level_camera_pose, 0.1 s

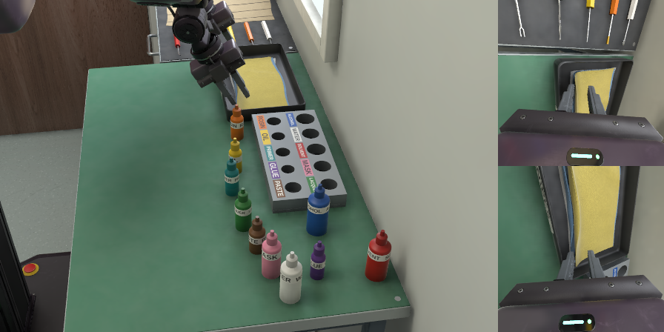R -28 765 1231, 47 88 7, 87 -47 12, 24. L -53 765 1429, 46 88 6, 88 -47 12, 24. Base. Camera 1610, 0 62 79, 100 1 0
R493691558547588507587453512024 L487691607546588506588453512024 B500500500

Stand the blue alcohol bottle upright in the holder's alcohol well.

R491688557547588507587453512024 L484688607547588506588453511024
